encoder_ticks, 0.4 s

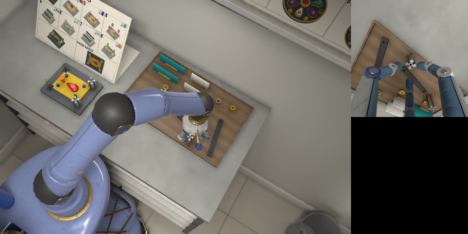R joints 27 33 -2 99 2 47 -127, 480 -229 943, 0 0 -100, -12 99 0, 39, tips 0 -27 147, 24 14 147, -23 14 147. Torso joints 564. Base. Camera 36 -336 2079, 38 15 -91, 53 -85 7
2354,2425,2022,3179,2069,2586,604,39,0,-27,147,24,14,147,-23,14,147,564,0,0,2048

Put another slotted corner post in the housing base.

2357,2428,2024,3181,2068,2581,598,39,0,-27,147,24,14,147,-24,14,147,564,0,0,2048
